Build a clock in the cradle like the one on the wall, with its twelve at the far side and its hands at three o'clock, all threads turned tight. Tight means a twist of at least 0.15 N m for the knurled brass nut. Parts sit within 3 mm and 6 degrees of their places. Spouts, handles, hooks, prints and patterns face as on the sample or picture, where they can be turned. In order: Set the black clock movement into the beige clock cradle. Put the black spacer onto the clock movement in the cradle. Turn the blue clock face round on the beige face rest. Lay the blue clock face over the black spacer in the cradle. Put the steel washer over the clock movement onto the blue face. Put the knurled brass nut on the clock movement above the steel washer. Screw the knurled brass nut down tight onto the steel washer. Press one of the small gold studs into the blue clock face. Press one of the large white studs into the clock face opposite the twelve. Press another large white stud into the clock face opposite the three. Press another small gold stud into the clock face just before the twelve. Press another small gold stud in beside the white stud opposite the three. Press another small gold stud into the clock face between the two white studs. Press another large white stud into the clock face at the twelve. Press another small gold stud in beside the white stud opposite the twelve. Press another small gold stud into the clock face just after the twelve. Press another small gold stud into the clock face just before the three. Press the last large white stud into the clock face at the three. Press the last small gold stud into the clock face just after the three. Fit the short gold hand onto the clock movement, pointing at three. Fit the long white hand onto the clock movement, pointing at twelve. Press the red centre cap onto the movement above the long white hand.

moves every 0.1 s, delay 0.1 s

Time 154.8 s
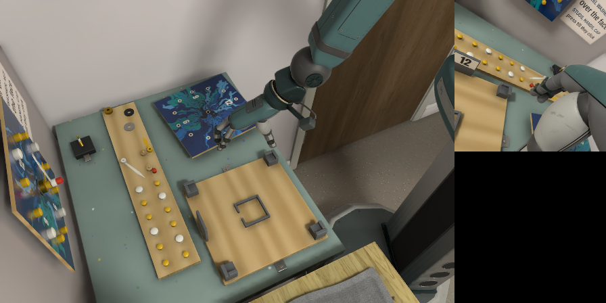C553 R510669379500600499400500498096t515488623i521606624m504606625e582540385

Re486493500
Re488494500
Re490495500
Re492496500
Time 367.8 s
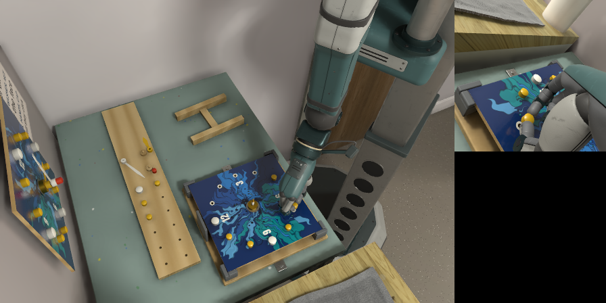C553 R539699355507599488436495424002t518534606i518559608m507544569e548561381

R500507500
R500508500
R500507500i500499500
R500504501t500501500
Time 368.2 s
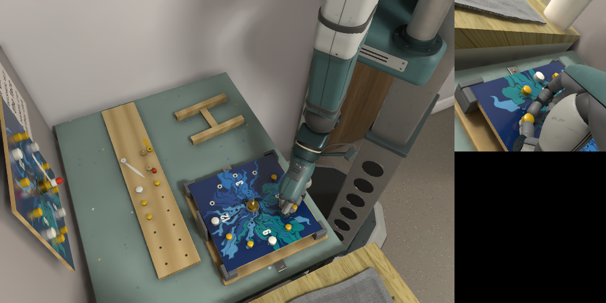C553 R539702355507599488435495424002t518534606i518559608m507544569e547563380

Rt500499500i500501500
R500499500t500497500i500503500
R500497500
R500494500
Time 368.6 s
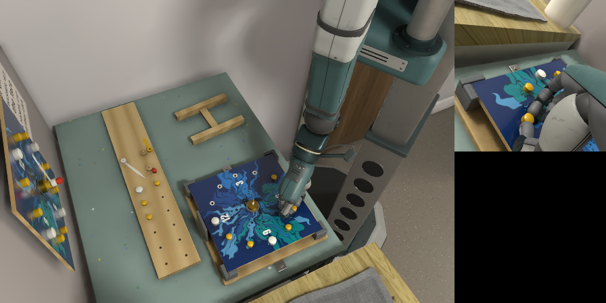C553 R539703355507599488435496424004t517533606i518561608m507544569e547564380

R500492500501499501500t500505500i500495500m499500506
R500494499506491504500t500505500
R500496498511484507500i500495500
R500498498508487505500i501495500m500500501
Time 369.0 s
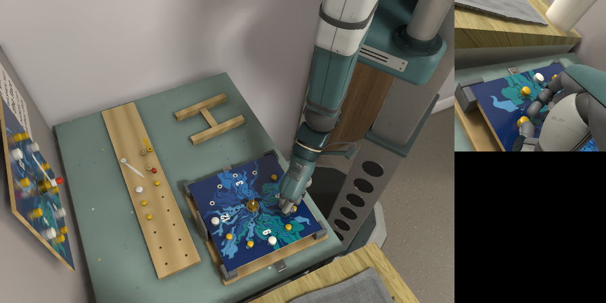C553 R538700355505600492440497420001t517535606i518559608m506544573e548561380

R500499499503495502500t500501500i501495500
Rt500501500i501494499
Rt500499500i500498499
R500501500t500502500i500498500
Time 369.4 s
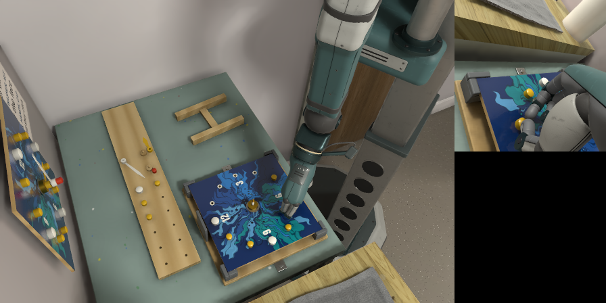C553 R538700355500600500449500414000t517537606i519553608m506544574e549559381

R500505500t500504500
R500509501
R500510501t500505500i500499500
R501513501t500502499i500497499
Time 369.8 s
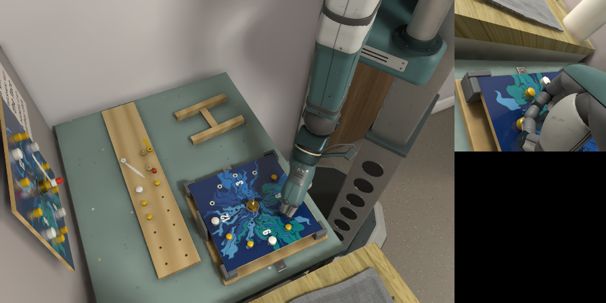C553 R538701355500600500449500414000t517539606i519552607m506543574e549560380

R500513501t501505498i501494498m500500497
Rt502508497i502492497
Rm500500497
Rt502508498m500500497
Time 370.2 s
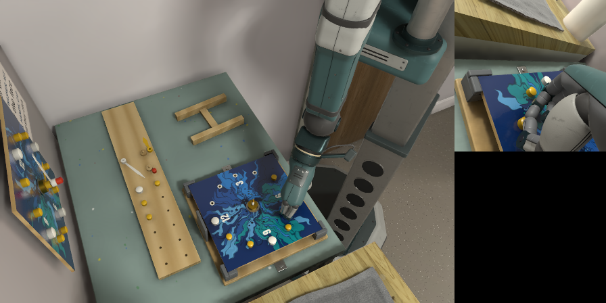C553 R538702355500600499449499414000t517540604i520551605m506544571e549561380

R501509502t502507498
R501502502t501504499i500497499m500500499
R499493502t501498501i499505501m500500502
R491485502500502500500t501489502i498514502m500500505
R481478501499505500500t500489503i498514502
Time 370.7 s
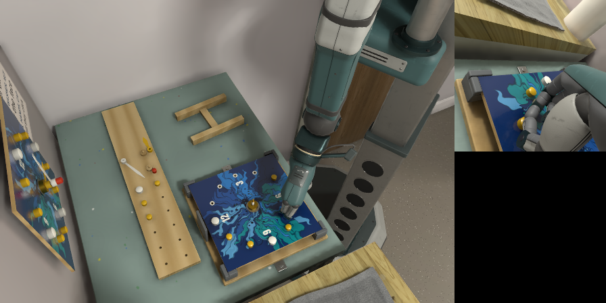C553 R538701355500600500449500414000t517540605i519552606m506544570e549560380

R467478501499509499500t500491502
R455480500498512499500t500497500
R448485500498513499500t500499499
R446490501498513499500
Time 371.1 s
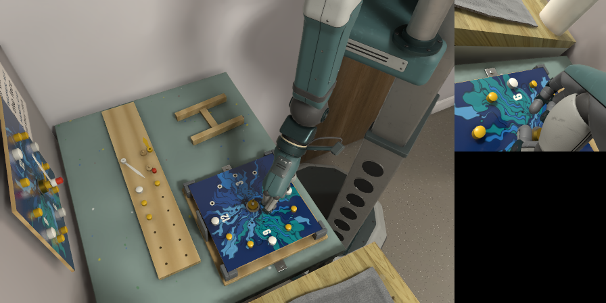C553 R525692355501600498439499421011t518529607i517565608m506544574e544552387

R445495501498512499500
R445499501498512500500
R445502502498511500500
R444504502498511500500
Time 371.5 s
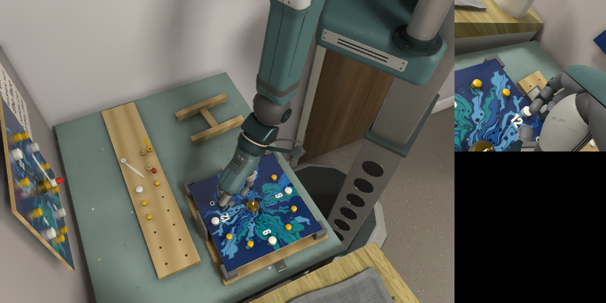C553 R502689354502600495425498434011t518529606i517565608m506544574e535552394

R445507502498510500500
R446510502498510500500
R447514502497509500500
R448517501497508500500
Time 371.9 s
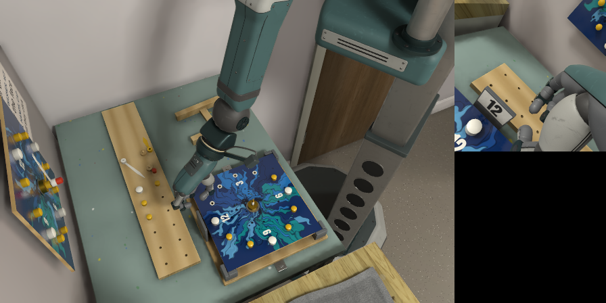C553 R479692353503600491416498446011t518529606i517565608m506544574e527560399

R451522501498508500500
R456525502498507500500
R467524502498505501500
R479520501498503501500
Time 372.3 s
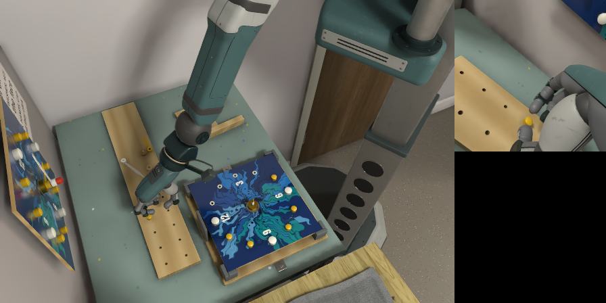C553 R458701353503599488410497456011t518529606i517565608m506544574e520576402

R490512501
hold
hold
hold
